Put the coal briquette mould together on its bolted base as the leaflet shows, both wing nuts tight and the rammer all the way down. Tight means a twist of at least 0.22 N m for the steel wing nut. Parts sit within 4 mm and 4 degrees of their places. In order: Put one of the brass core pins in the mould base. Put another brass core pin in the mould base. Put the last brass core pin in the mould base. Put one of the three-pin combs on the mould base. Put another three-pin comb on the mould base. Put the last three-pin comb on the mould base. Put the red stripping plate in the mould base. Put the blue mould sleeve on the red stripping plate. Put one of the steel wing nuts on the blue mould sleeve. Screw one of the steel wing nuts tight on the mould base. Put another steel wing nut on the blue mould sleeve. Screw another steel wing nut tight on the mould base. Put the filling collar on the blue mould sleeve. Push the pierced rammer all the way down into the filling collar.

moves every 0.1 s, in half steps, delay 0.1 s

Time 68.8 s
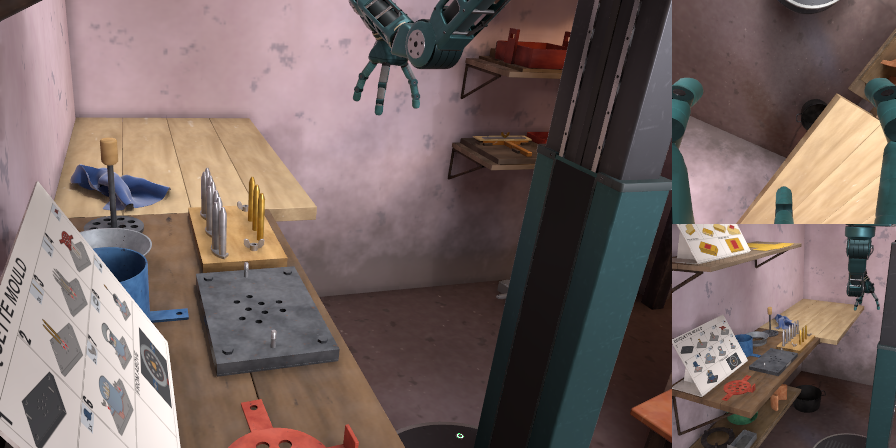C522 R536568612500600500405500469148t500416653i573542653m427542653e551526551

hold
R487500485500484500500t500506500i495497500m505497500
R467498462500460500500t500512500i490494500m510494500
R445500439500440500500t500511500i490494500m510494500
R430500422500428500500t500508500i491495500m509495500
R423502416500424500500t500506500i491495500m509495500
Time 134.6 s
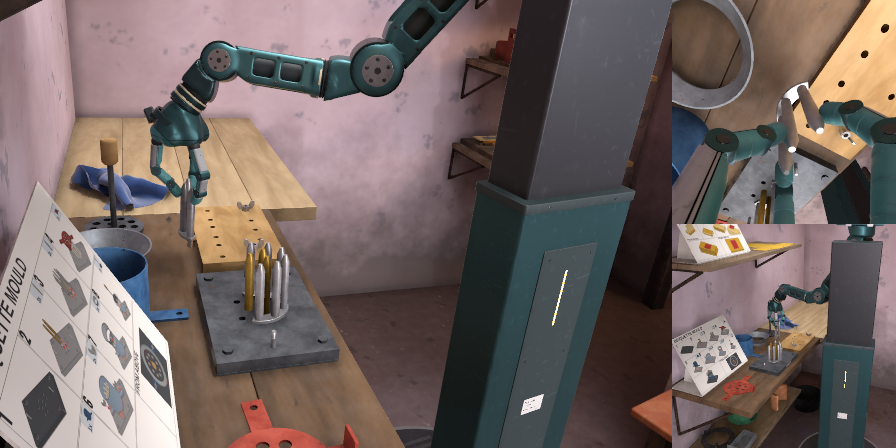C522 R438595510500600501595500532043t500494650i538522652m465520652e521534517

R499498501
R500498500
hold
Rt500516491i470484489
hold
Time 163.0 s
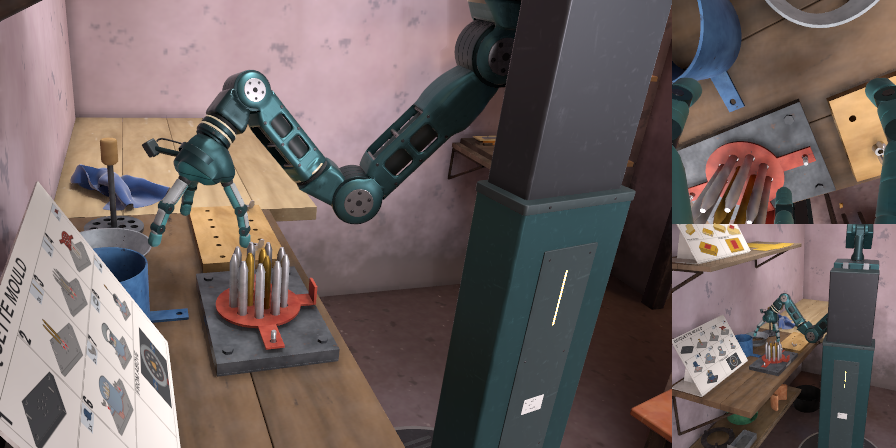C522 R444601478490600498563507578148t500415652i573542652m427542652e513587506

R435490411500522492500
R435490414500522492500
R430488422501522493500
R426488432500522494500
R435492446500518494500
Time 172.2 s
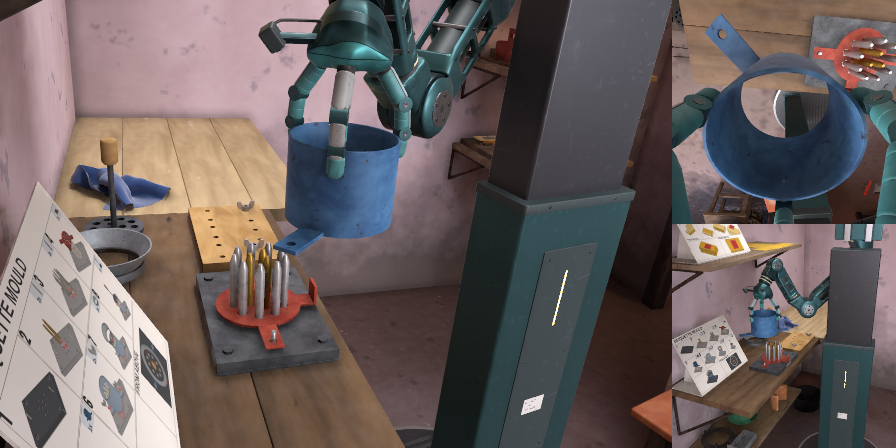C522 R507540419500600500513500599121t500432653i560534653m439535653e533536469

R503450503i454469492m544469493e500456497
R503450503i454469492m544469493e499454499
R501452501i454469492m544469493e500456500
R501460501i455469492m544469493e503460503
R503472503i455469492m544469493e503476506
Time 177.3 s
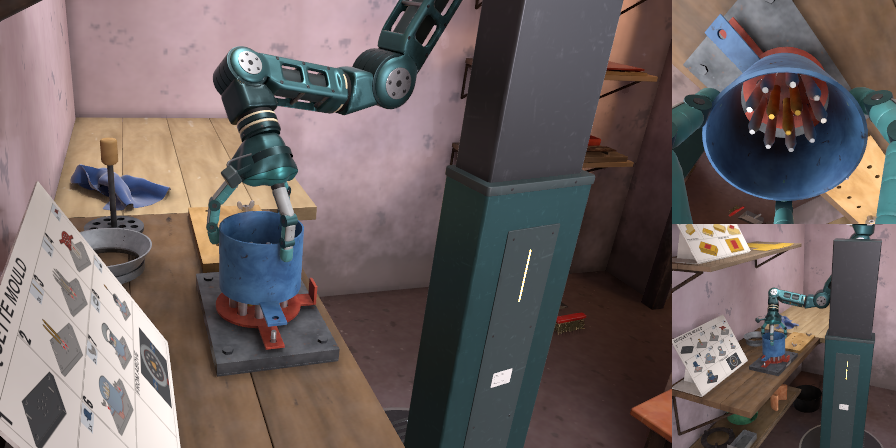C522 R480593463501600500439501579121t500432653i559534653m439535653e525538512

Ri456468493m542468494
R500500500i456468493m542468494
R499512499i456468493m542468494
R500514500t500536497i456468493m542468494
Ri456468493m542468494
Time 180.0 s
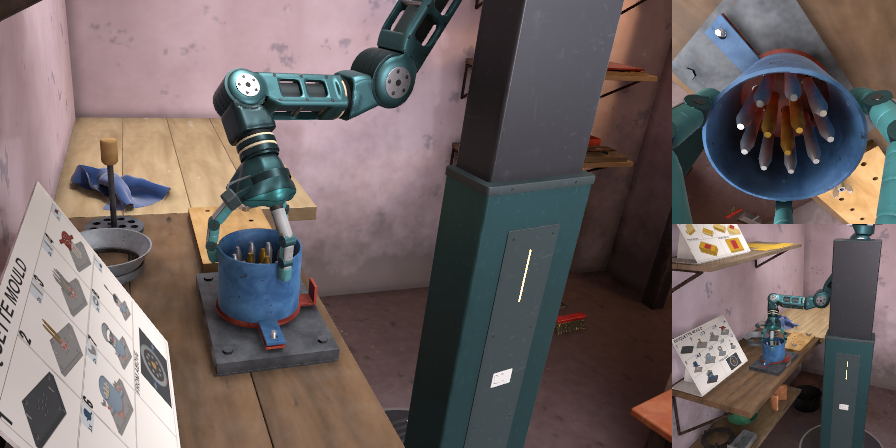C522 R480600462501600500438501579121t500432653i560534653m439535653e525538512

Rt500536497i457468493m541467494
Ri457468493m541467494
Ri457468493m541467494
R501494499500502500500t500537497i457468493m541467494
R501498499500504500500i457468493m541467494
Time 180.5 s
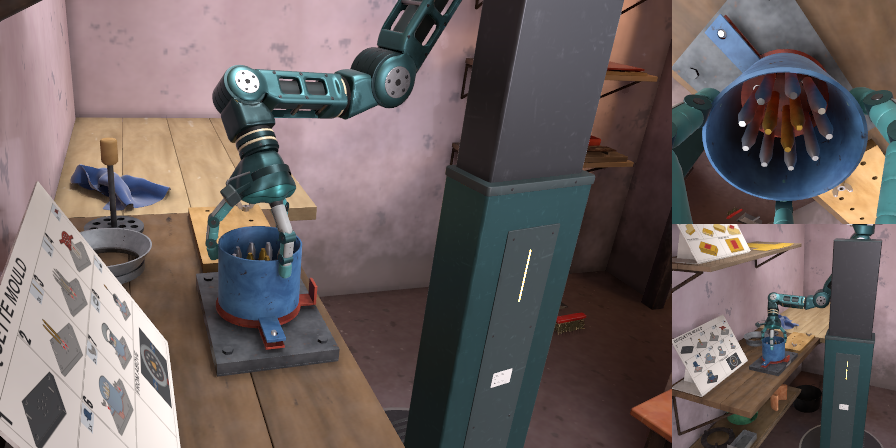C522 R480600462501600500439501579121t500432653i560534653m439535653e524538512

R501500499500504500500t500536497i457468493m541467494
R501500499i457468493m541467494
R501502499t500537497i457468493m541467494
R501506499i457468493m541467494
Ri457468493m541467494
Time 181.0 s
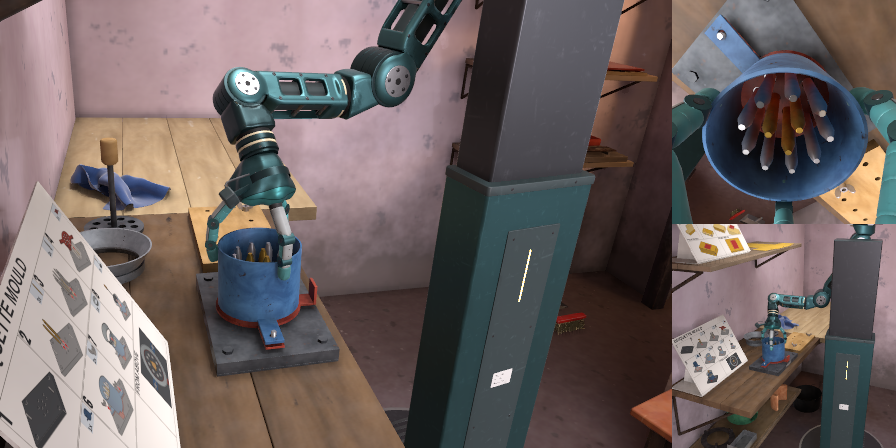C522 R480600462501600499440501580121t500433653i560534653m439535653e524537511

R499494499500500500500t500536497i457468493m541467494
R500494500i457468493m541467494
R500494500500502500500i457468493m541467494
Ri458468493m541467494
Ri458468493m541467494
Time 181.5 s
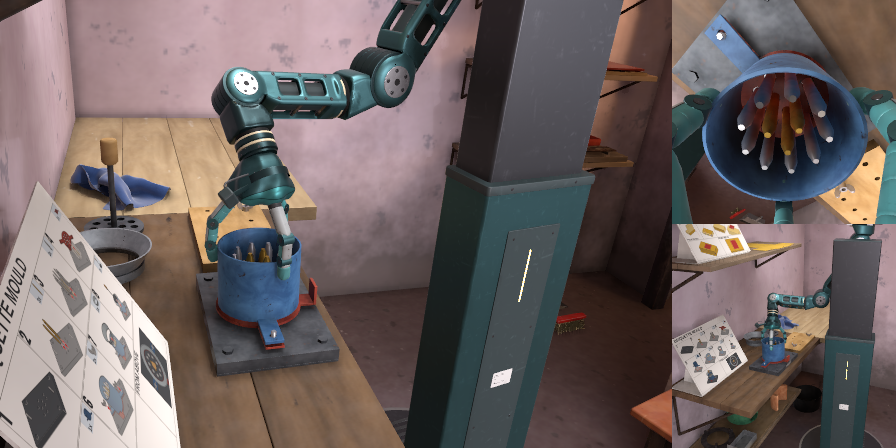C522 R480600462501600500440501580121t500432653i560534653m439535653e524537512

R501494499i458468493m541467494
Ri458468493m541467494
R503496500t500537497i458468493m541467494
R504498501499504501500i458468493m541467494
R507500501t500536497i458468493m541467494
Ri458468493m541467494
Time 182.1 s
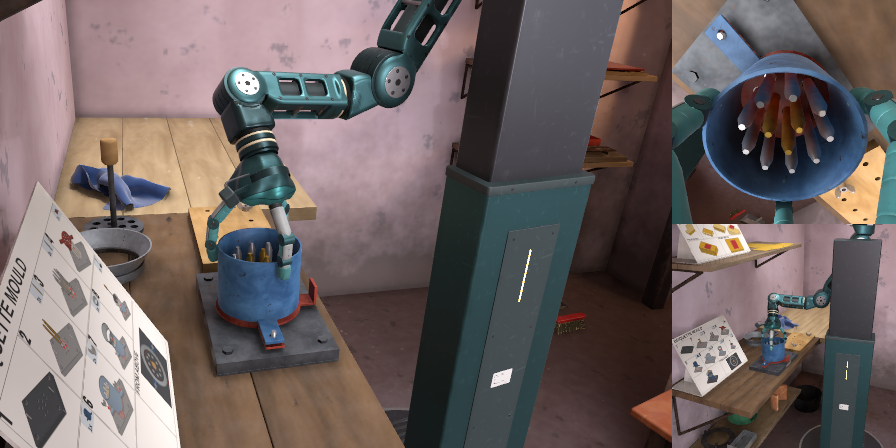C522 R480600462501600499440501580121t500432653i560534653m439535653e525538512

Rt500537497i458468493m541467494
R500500500i458468493m540467494
R497500497t500536497i458468493m540467494
R494498497i458468493m540467494
R496498499500504500500i458468493m541467494
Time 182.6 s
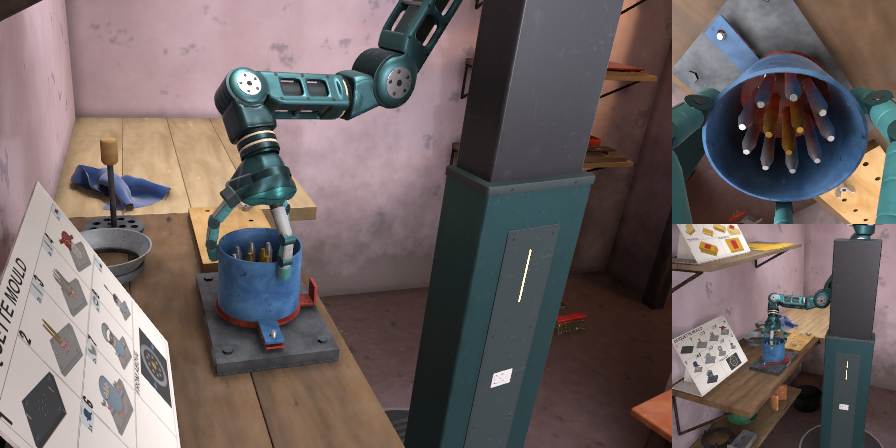C522 R480600462501600499440501580121t500432653i560534653m439535653e524537512

R499500499i458468493m540467494
R503500500i458468493m540467494
R504500501i458468493m540467494
Ri458468493m540467494
R501500499i458468493m540467494
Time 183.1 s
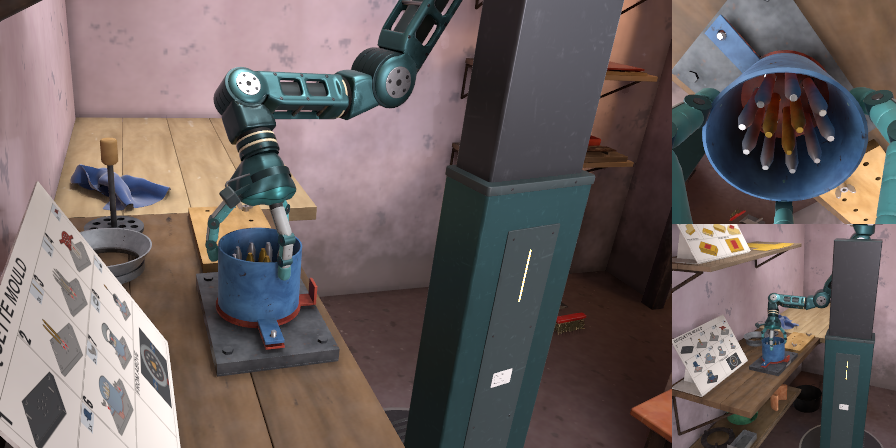C522 R480600462500600499440501580121t500432653i560534653m439535653e525538512

R500502500i458468493m540467494
R500508500i458468493m540467494
R500510500i458468493m540467494
Ri458468493m540467494
Ri458468493m540467494
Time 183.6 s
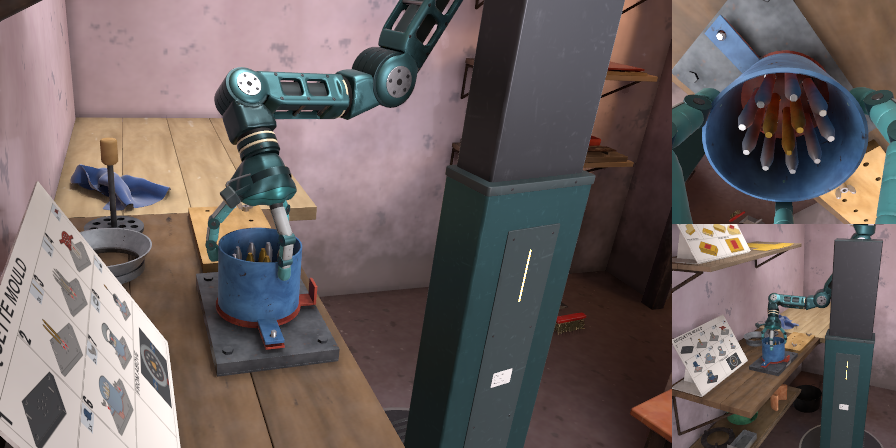C522 R480601462500600499440501580121t500433653i560534653m439535653e524538512

Ri458468493m540467494
Ri458468493m540467494
R500504500t500535497i458468493m540467494
R500494500i458468493m540467494
R500490500t500536497i458468493m540467494
Ri458468493m540467494
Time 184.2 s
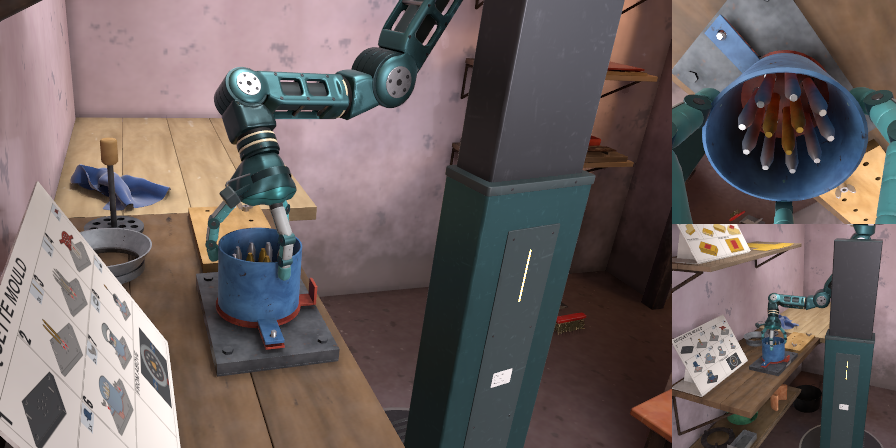C522 R480600462501600500440501580121t500432653i560534653m439535653e525538512

Ri458468493m540467494
Ri458468493m540467494
Ri458468493m540467494
R500494500i458468493m540467494
R500498500500506500500i458468493m540467494
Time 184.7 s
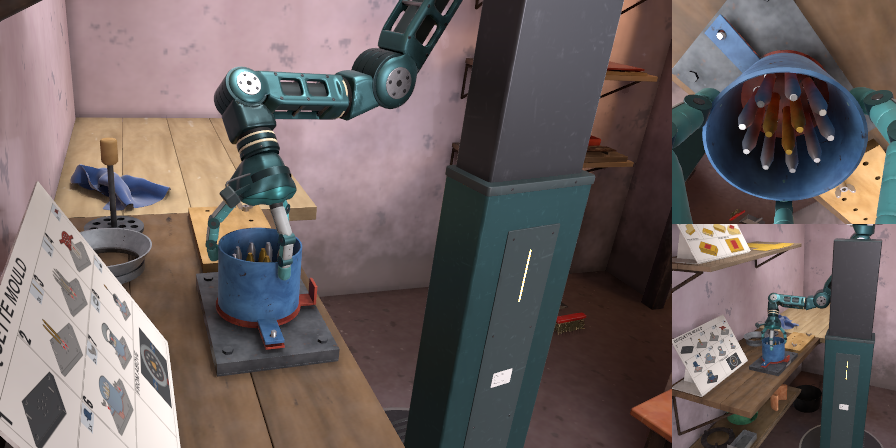C522 R480600462501600499440501580121t500432653i560534653m439535653e525538512

R500502500i459468493m540467494
R501504501i459468493m540466494
R501506501i459468493m540466494
Rt500535497i459468493m540466494
Ri459468494m540466494
R500494500500504500500t500536497i459468494m540466494
Ri459468494m540466494
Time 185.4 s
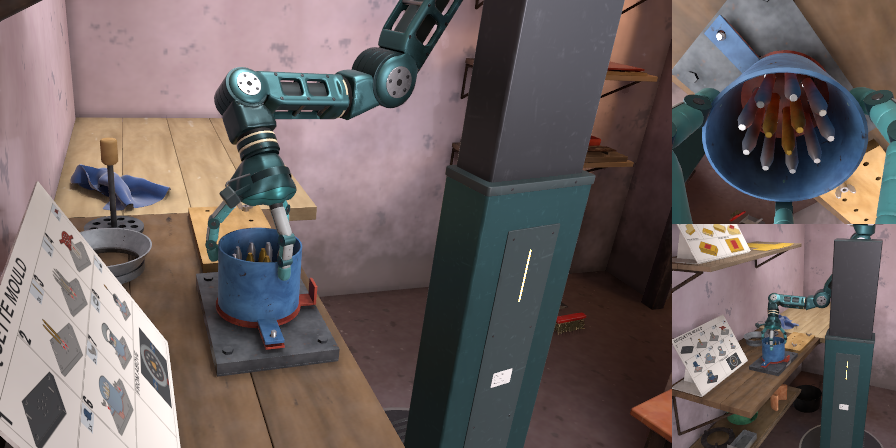C522 R480600462500600499440501580121t500432653i560534653m439535653e525538512

R500494500500504500500i459467493m539466494
R500494500i459468494m540466494
Ri459468493m539466494
Ri459467494m539466494
R501496501500506500500i459467494m539466494
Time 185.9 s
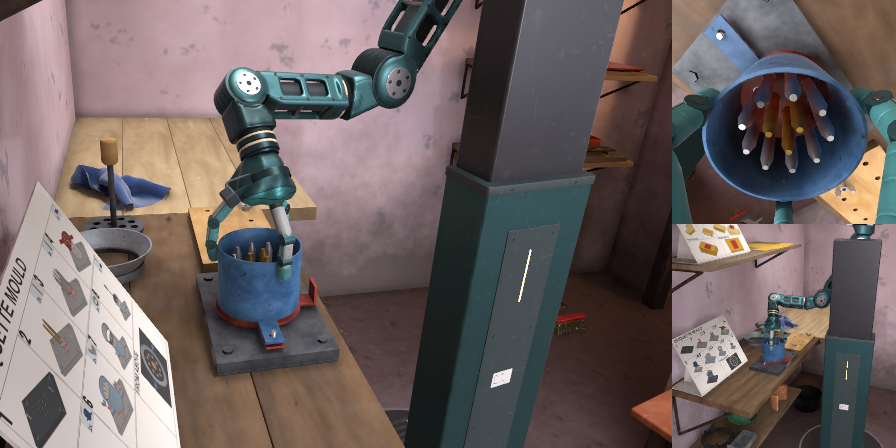C522 R480600462500600499440501580121t500432653i560534653m439535653e525538512

R503498503i459467494m539466494
R504500504i459467494m539466494
Ri459467494m539466494
Ri459467494m539466494
R500500503i459467494m539466494
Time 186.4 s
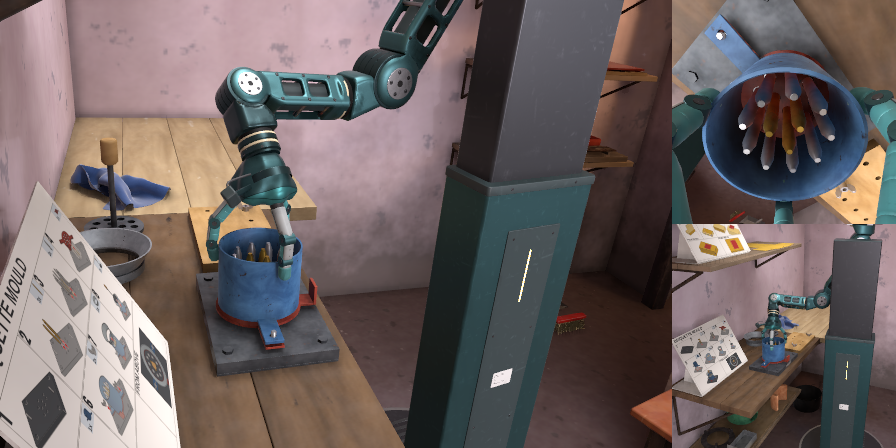C522 R480600462500600499440501580121t500432653i560534653m439535653e525538512

R497500500i459467494m539466494
R494498500t500535498i459467494m539466495
Ri459467494m539466495
R499500501i459467494m539466495
R501500501t500536497i459467494m539466494
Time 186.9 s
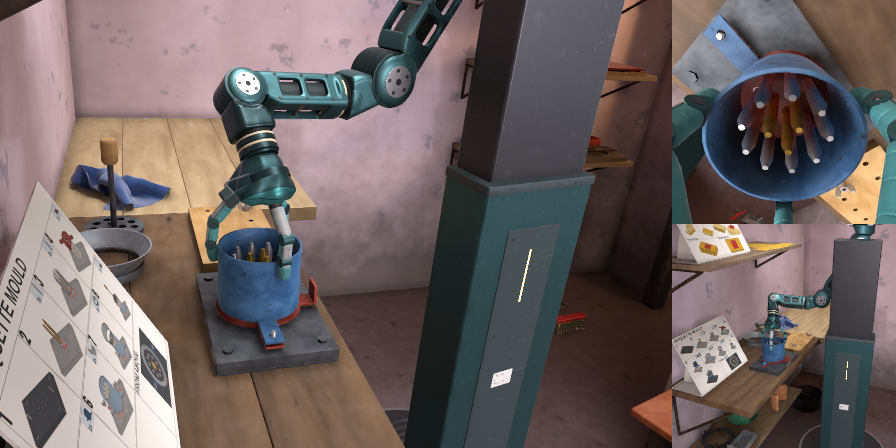C522 R480600462501600500440501580121t500432653i560534653m439535653e524538512

R504500504i459467494m539466494
Ri459467494m539466494
R500500503t500535498i459467494m539466495
R499502501i459467494m539466494
R500508503i459467494m539466494
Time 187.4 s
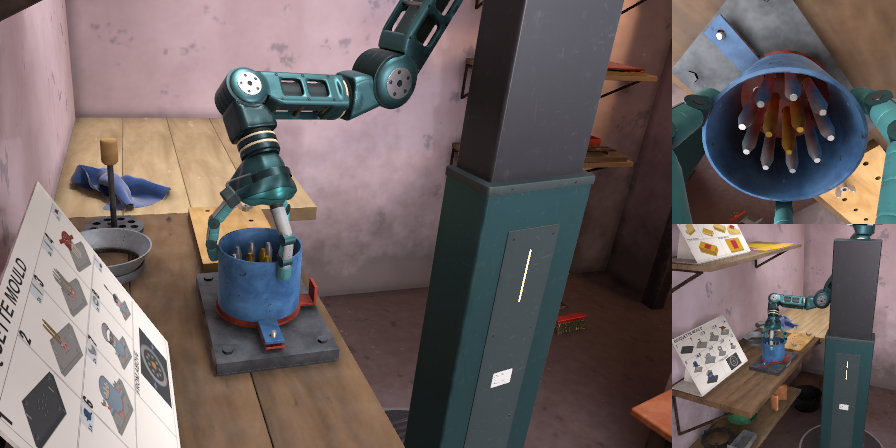C522 R480600462500600499440501580121t500432653i560534653m439535653e525538512

R500510503t500536497i460467494m539466494
Ri460467494m539466494
Rt500535498i460467494m539466495
Ri460467494m539466495
Ri460467494m538466494
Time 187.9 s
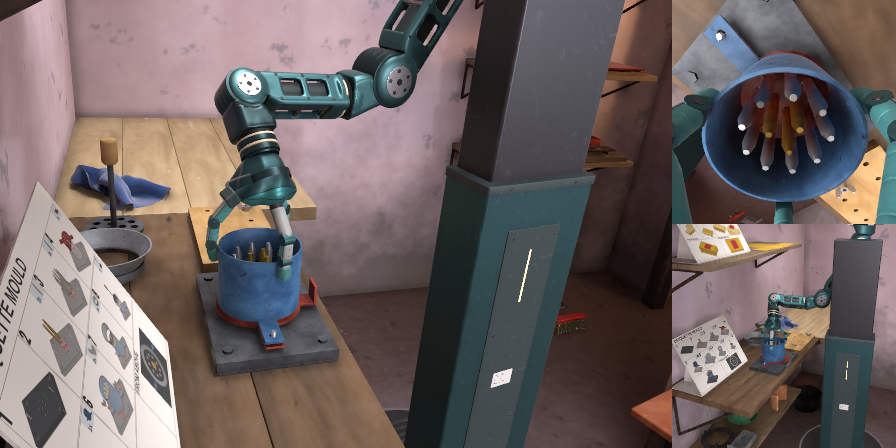C522 R480601462500600499440501580121t500432653i560534653m439535653e524538512

R500504503i460467494m538466494
R500496503i460467494m538466494
R500492503i460467494m538466494
R500492503t500536497i460467494m538466494
Ri460467494m538466494
Ri460467494m538466494
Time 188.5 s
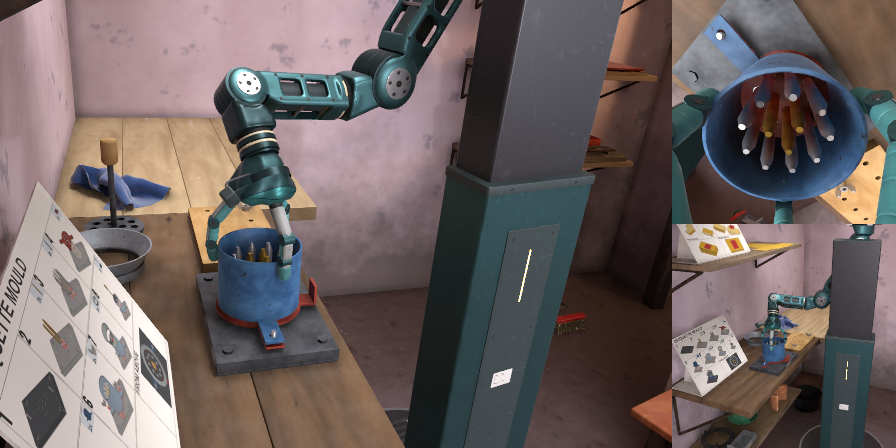C522 R480600462501600500440501580121t500432653i560534653m439535653e525538512

Ri460467494m538466494
Ri460467494m538466494
R500492500500502500500i460467494m538466494
R500492500500500500500i460467494m538466494
Ri460467494m538466494
R500494500500500500500i460467494m538466494
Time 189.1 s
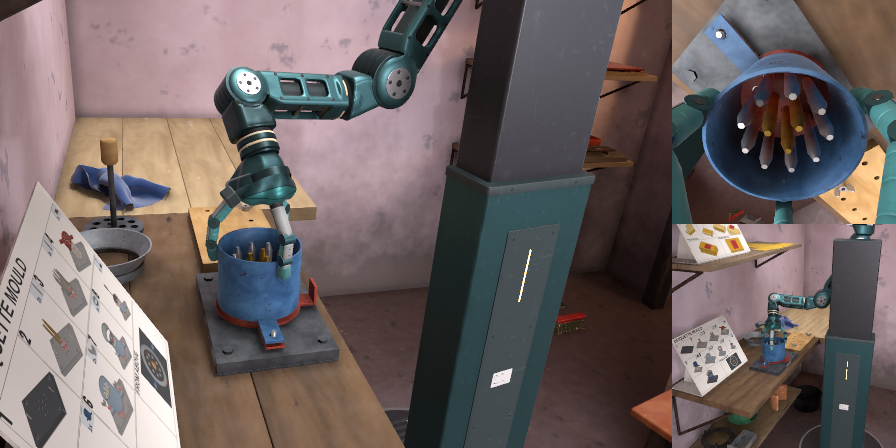C522 R480600463500600500440501580121t500432653i560534653m439535653e525538512

R500494500i460467494m538466494
Ri460467494m538466494
R500494500i460467494m538466494
R500494500499498499500i460467494m538466494
Ri460467494m538466494
R501494501t500537497i460467494m538466494
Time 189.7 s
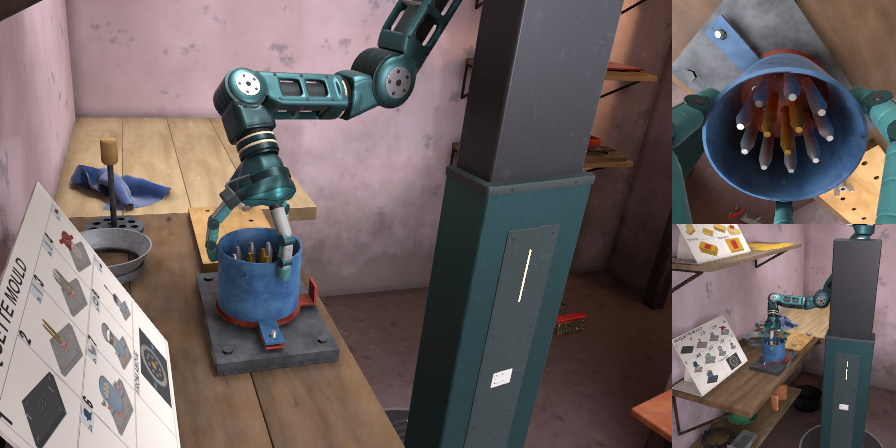C522 R480601462501600500439501579121t500432653i560534653m439535653e524538512

Ri460467494m538466494
Rt500536497i460467494m538466494
R501494501i460467494m538466494
R501496501i461467494m538466494
R500498500i461467494m538466494
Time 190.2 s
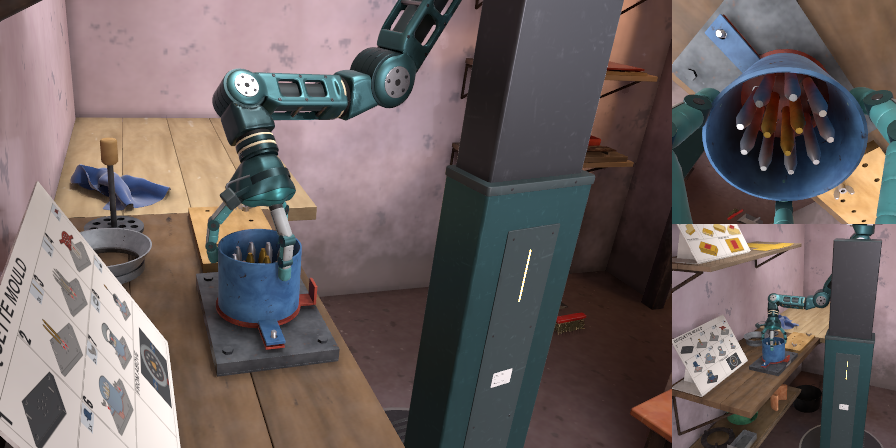C522 R480601463501600500439501579121t500432653i560534653m439535653e524538512

R500498500t500537497i461467494m538466494
R500498500i461467494m538466494
Rt500536497i461467494m538466494
Ri461467494m538466494
Ri461467494m537466494
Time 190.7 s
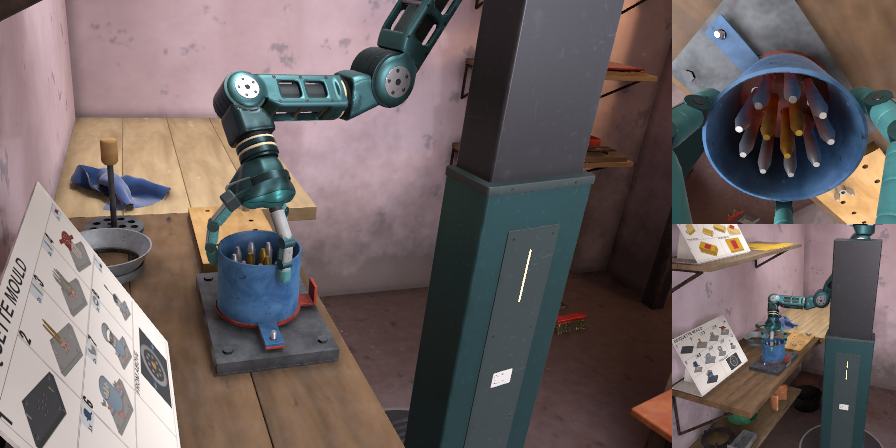C522 R480602462501600499439501579121t500432653i560534653m439535653e524537512

Ri461467494m537466494
R501504501t500519501i479484501m520484501
R501506501t500499500i500500501m500500501
Ri501500500m499500500
R501504501t500499500i501501500m499500500
R501492501t500499500i501501500m499501500
R501470501t500498500i501501500m498501500
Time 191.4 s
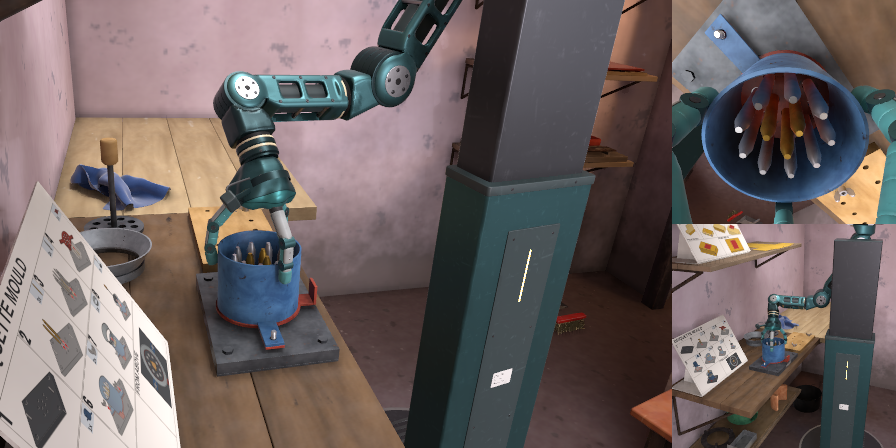C522 R480602462501600499439501579127t500430653i562536653m437537653e524537512

R501456501t500490500i507504500m493504500
R501456501t500491500
R501468501i504502500m498501500
R500484500t500499500
hold
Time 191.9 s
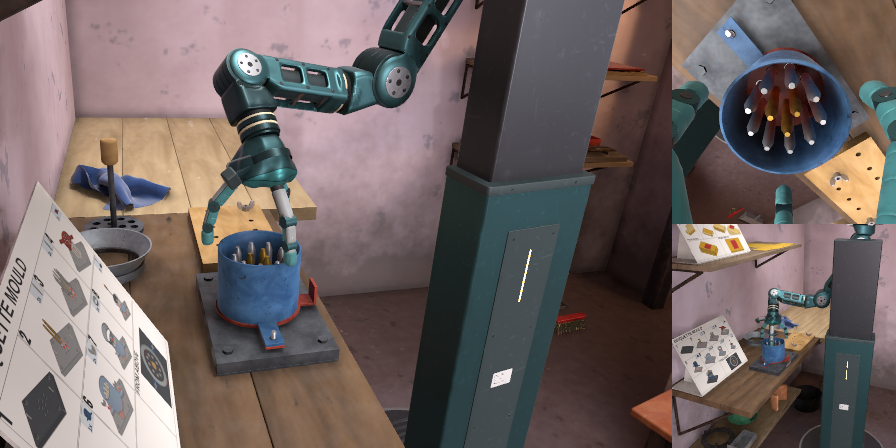C522 R480593463501600499439501579143t500420653i569540653m431540653e524538512

Rt500501500
hold
hold
hold
R500500497
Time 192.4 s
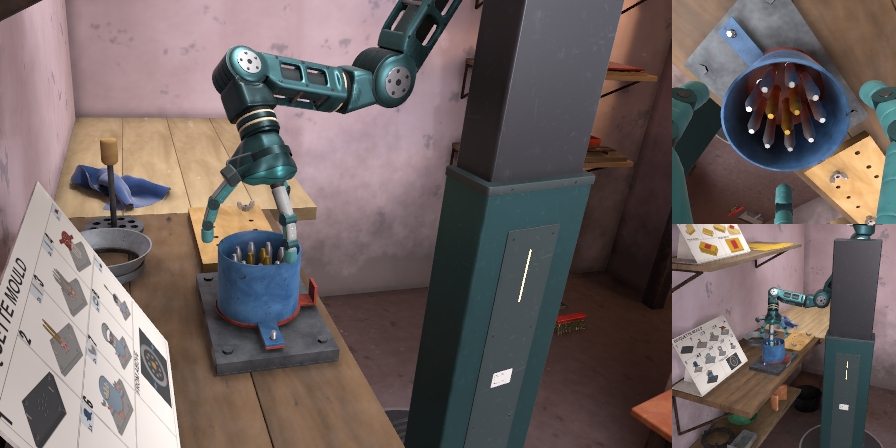C522 R480593463501600499439501579142t500421653i569540653m432539653e524538512

hold
hold
hold
R495482517500506500500t500505500i496498500m504498500
R490466534500514500500t500511500i491495500m509495500
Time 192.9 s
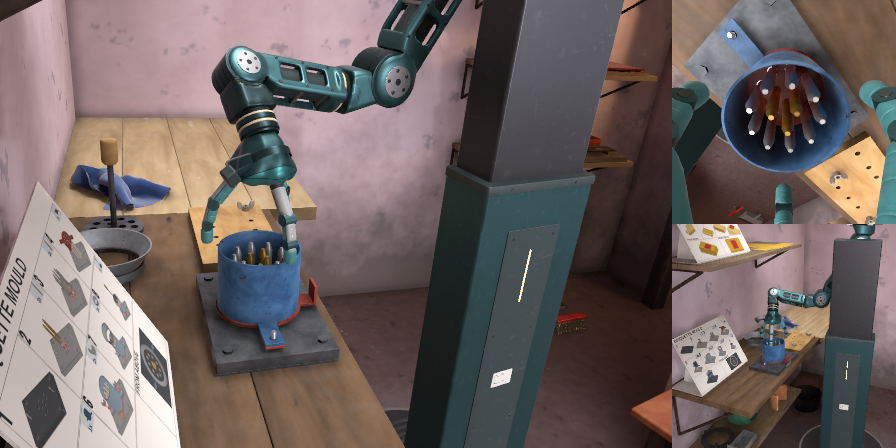C522 R479590464501600499441501581135t500424653i566538653m434538653e524538512

R483476563500524500500t500511500i490494500m510494500
R477496585501532501500t500508500i491495500m509495500
R472508599501536501500t500505500i491495500m509495500
R472510599500538500500t500504500i491495500m510494500
R473512600501538499500t500505500i491495500m509495500
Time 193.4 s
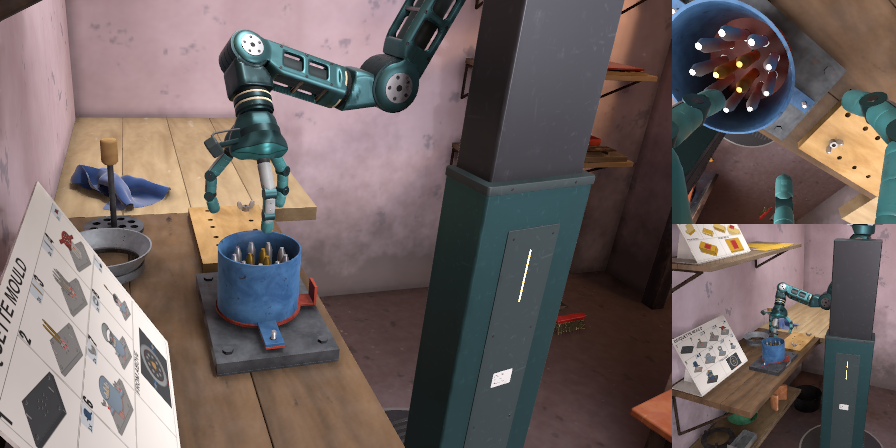C522 R474590485500600499465501594107t500436653i553530653m448530653e529542524

R478512601503538500500t500507500i490494500m510494500
R479516603501536501500t500508500i490494500m510494500
R483518604501536501500t500508500i490494500m510494500
R485520605501536501500t500508500i490494500m510494500
R486522604503536500500t500508500i489494500m511494500
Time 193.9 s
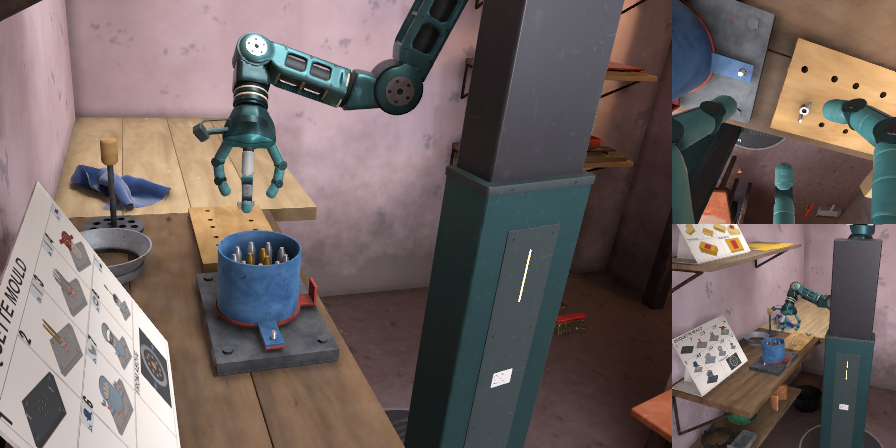C522 R468595515500600499501501600073t500449653i536521653m465520653e533545534

R486522604503536500500t500511500i489494500m511494500
R486524604501536501500t500512500i489494500m510494500
R486528604501534501500t500512500i495497500m505497500
R486532604501534501500t500513500i496497500m503498500
R483534604503534500500t500504499i494497498m506497498
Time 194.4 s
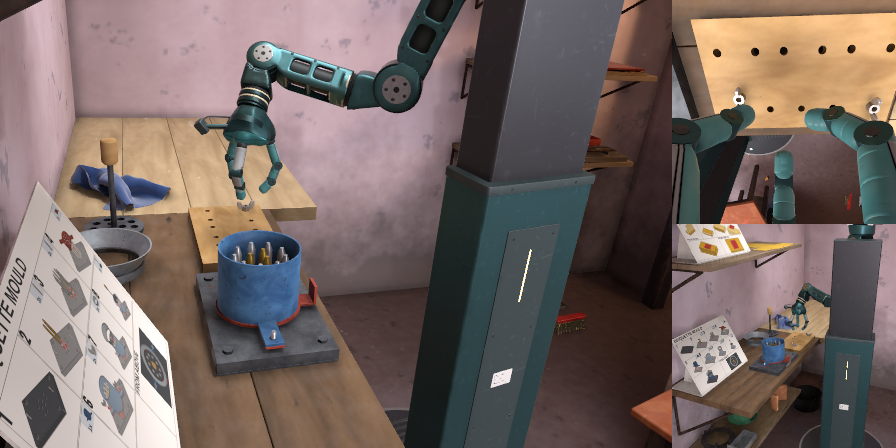C522 R465601540500600499530501595045t500466653i526515653m475514653e535545542

R483534601503534500500t500512495i482490492m517490492
R482536597501534501500t500504500i499500500m499500500
R484536591501532501500t500508499i494496498m506497498
R488530573501524501500t500499502i508505503m492505503
R491524551501516501500
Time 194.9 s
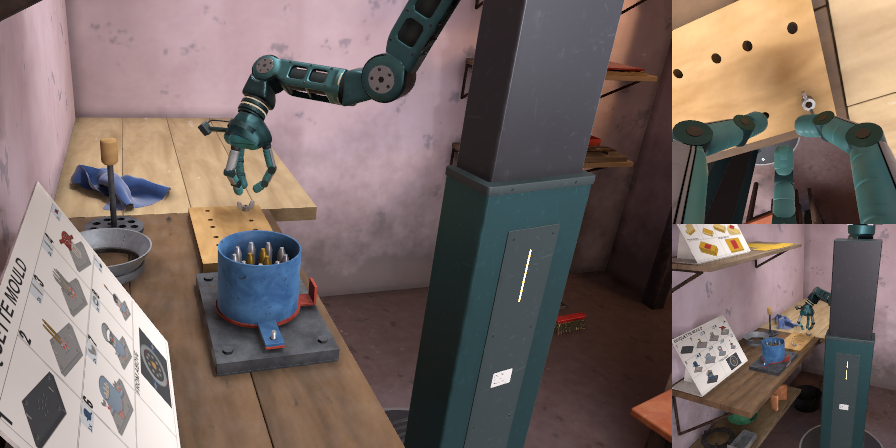C522 R461611565500600500557500582029t500475652i519511651m481511651e530542551

R495514526i507504502
Rm497502501
hold
R501500499500500500500
hold
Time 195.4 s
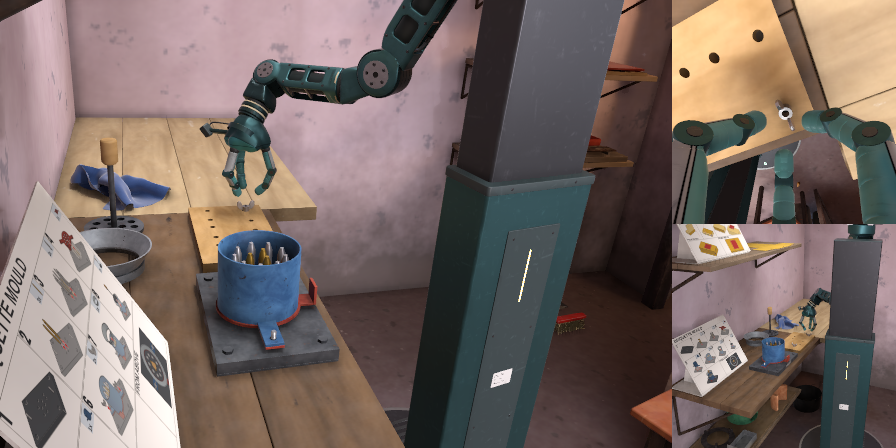C522 R461612567500600500558500581037t500473652i524514652m477513652e529541552

R500502500t500502500i498499500m502499500
R499514499500502500500t500505500i497498500m504498500
R499530499500504500500i496498500
R500538500t500505500i496498500m504498500
R500538500t500504500i496498500m504498500
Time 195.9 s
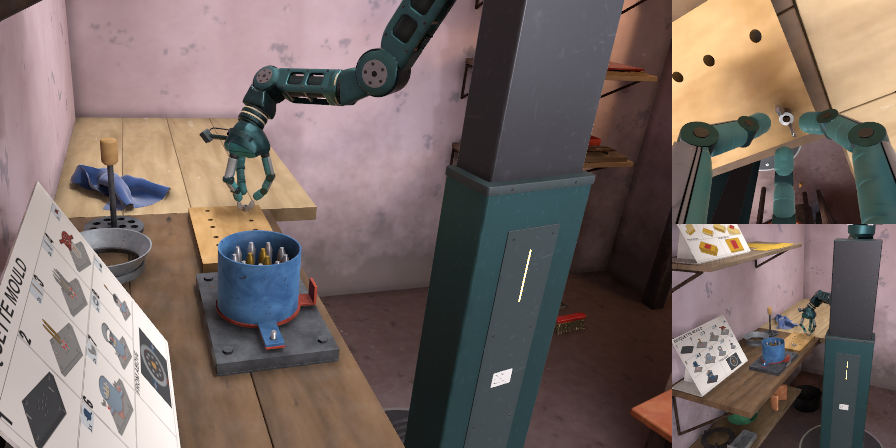C522 R461618567500600500560500580027t500479652i519511652m481511652e528541553

R500530500500500500500t500504500i496498500m504498500
R500522500t500504500i496498500m504498500
R500512500t500504500i496498500m504498500
Rt500504500i496498500m504498500
Rt500505500i496498500m504498500
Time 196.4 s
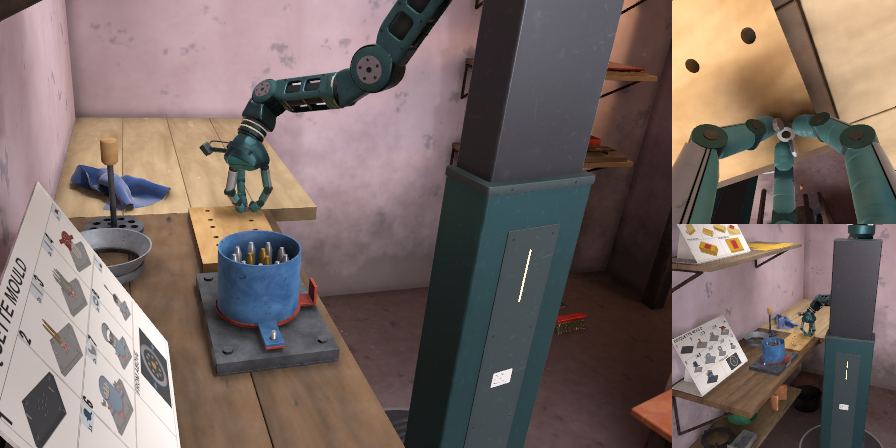C522 R461622567500600500560500580016t500485652i515509652m486508652e526540554

Rt500502500i501500500m504498500
Rt500499500m505497500
Rm505497500
R501496499t500503499i495497498m503498498
R502476491t500508497i491495496m506496495
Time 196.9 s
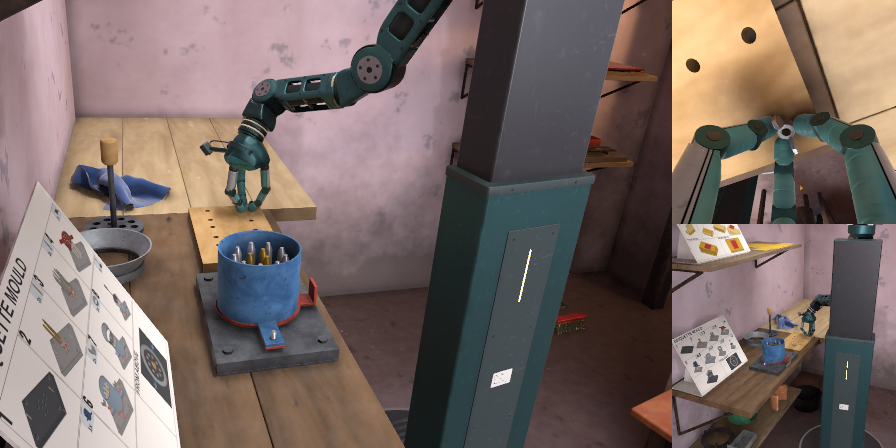C522 R461622567500600500560500580013t500485653i516509653m490506653e526540554

R506458476t500511495i487493494m509495493
R519462441500502500500m509495494
R530478408500504500500
R532488391500504500500m508495496
R528490390500504500500i488493494
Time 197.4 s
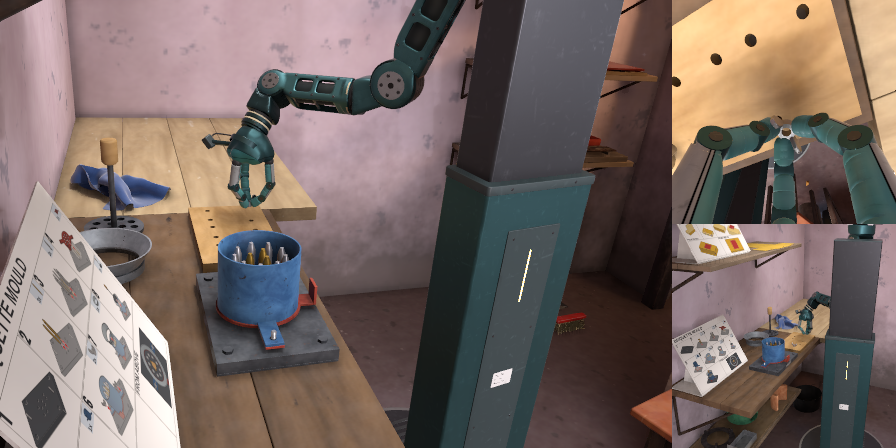C522 R465614550500600500561500579010t500487652i514508652m491505651e538546543

R521492389499504499500
R513494388499504499500
R508494388500504500500
R504492387499504501500
R504492387497504500500
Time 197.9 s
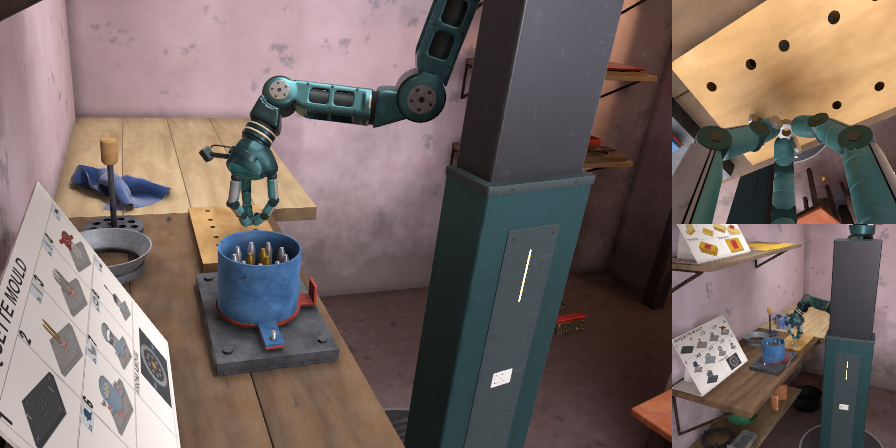C522 R469612520500600501564499577010t500487652i514508652m491505651e545548535

R504494387497504500500
R508496391499504501500
R512496395500504500500
R513500414
R510504439499502501500
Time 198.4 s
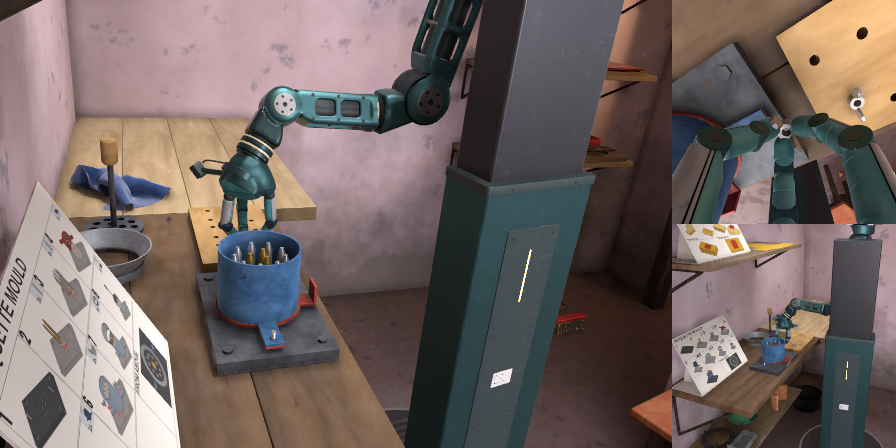C522 R471612491501600501567499574010t500487652i514508652m491505651e544548529

R507504471i487493494m507496496
R502500491
hold
hold
R501502501
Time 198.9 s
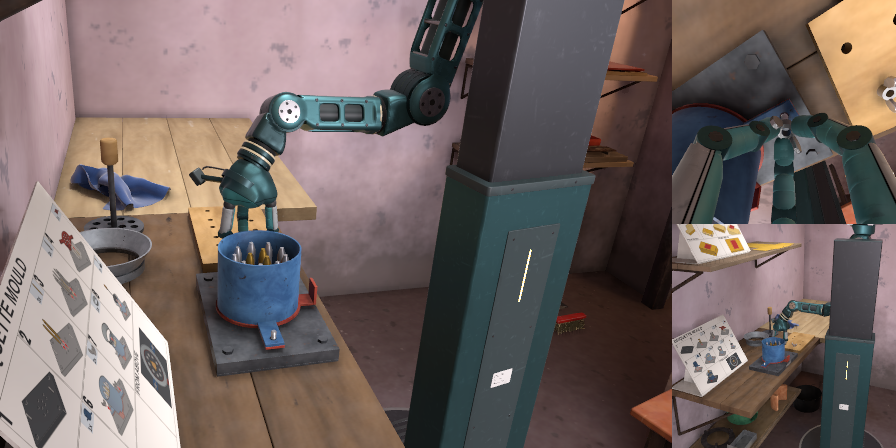C522 R471612489500600500567500574010t500487652i514508653m491505652e544548528

R504506498
R506510497
R504510498i487494493
R503510500
R500510500
